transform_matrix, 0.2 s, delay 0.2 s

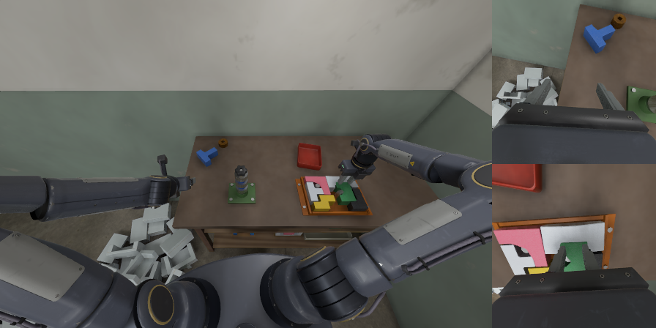R 391 -505 70, 1 0 -100, -14 -99 0, 31. L 472 178 117, 64 -3 -77, -5 -100 0, 90. Camera 48 -14 700, 62 -10 -77, -17 -99 0
right matrix: 0.990 -0.142 0.010 0.391 -0.142 -0.990 -0.001 -0.505 0.010 -0.001 -1.000 0.070; gripper: 0.031
left matrix: 0.766 -0.049 0.641 0.472 -0.036 -0.999 -0.034 0.178 0.642 0.003 -0.767 0.117; gripper: 0.090

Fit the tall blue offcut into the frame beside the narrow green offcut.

right matrix: 0.990 -0.143 0.007 0.392 -0.143 -0.990 0.001 -0.504 0.007 -0.002 -1.000 0.086; gripper: 0.071
left matrix: 0.766 -0.049 0.641 0.472 -0.035 -0.999 -0.034 0.178 0.642 0.004 -0.767 0.117
